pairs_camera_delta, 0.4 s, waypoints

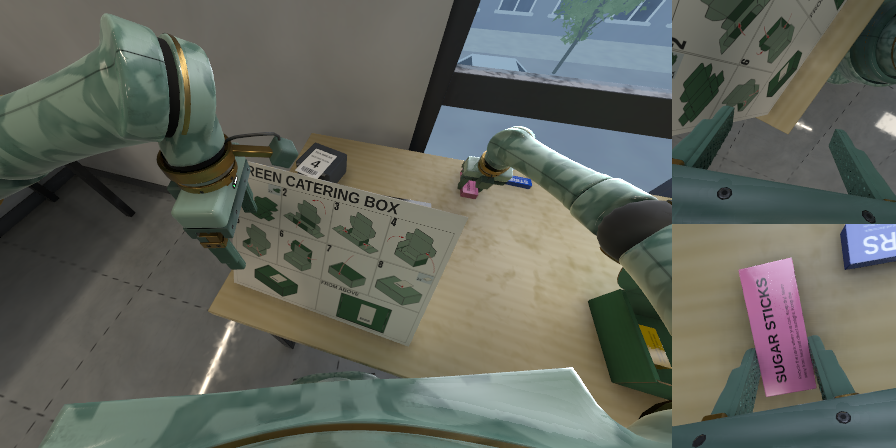R 413 -115 732, 10 29 95, 97 20 -16, 45. L -140 12 359, -1 56 83, 2 83 -56, 90. Base. Camera 1336, 0 -57 -82

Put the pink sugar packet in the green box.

R: position x=-1 y=-16 z=-29 grip=-2 | L: position x=+0 y=+0 z=+0 | base forward=+0 left=+0 turn_left=+0.0
